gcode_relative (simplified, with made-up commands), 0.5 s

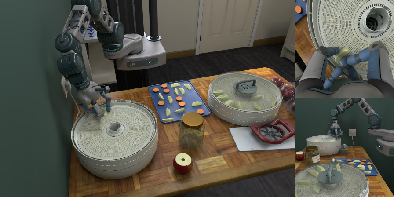R 559 -210 131, -7 23 -97, 29 -93 -25, 13, tips 0 -35 162, 20 0 125, 0 -3 148, -21 0 125. Base. Camera 1352 -114 772, -79 12 -60, 18 98 -5

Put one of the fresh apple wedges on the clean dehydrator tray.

G91 G1 X0.0 Y0.0 Z0.0 A0.0 B0.0 C0.0 S11.5
M100 (thumb) 0.0 -5.8 -0.5
M100 (middle) 0.0 -1.6 -1.5
